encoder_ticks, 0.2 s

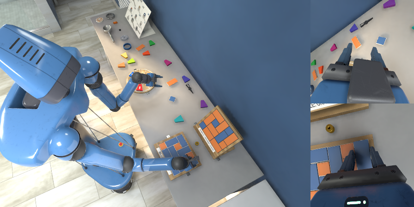R joints -1 31 79 15 -80 154, 718 -152 865, 48 26 -84, 47 -88 0, 46. L joints 26 4 142 0 -94 -40, 482 408 1013, 71 34 -62, -3 -86 -50, 59. Torso joints 607. Base. Camera 514 -481 2178, -4 51 -86, 100 5 -2
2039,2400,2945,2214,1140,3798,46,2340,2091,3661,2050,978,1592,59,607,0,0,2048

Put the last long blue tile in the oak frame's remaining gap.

2040,2397,2943,2215,1144,3797,36,2340,2090,3661,2050,978,1592,59,608,0,0,2048
